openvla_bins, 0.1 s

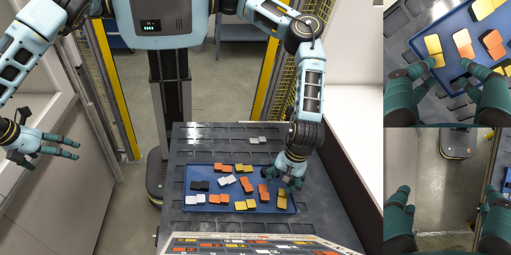R -387 80 621, 20 47 86, 97 -24 -10, 112, tips 19 -66 131, 19 66 131, -19 66 131, -19 -66 131. L 292 178 727, -2 73 68, -85 -37 38, 36, tips 19 27 131, 19 -26 131, -19 -27 131, -19 27 131. Base. Camera 721, -1 -71 -70

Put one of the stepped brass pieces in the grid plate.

128 128 128 128 128 128 255 128 128 128 128 128 128 128 128 128 128 128 128 129 135 126 127 119 120 84 128 128 128 128 128 128 128 128 128 128 128 128 128 128 128
